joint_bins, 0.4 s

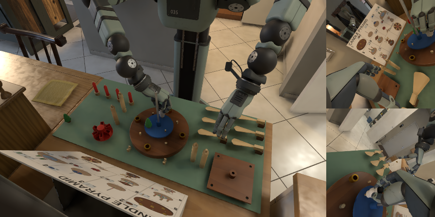R joints 102 13 59 76 20 -29 -106, 531 56 104, 10 10 -99, -12 99 9, 8, tips 13 28 104, 20 48 105, 5 49 105, -8 36 47. L joints 140 36 12 102 10 -7 -48, 561 279 162, 0 1 -100, -94 34 0, 81, tips 13 10 103, 18 -89 104, 3 -89 105, -11 -90 102. Torso joints 728. Base. Camera 968 244 646, -61 -25 -75, -36 93 -2

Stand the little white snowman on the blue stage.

124 127 127 123 126 126 127 0 128 128 128 128 128 128 128 128 128 128 128 128 128 128 128 128 128 128 128 255 128 128 128 128 128 128 128 128 128 128 128 128 128 128 128 128
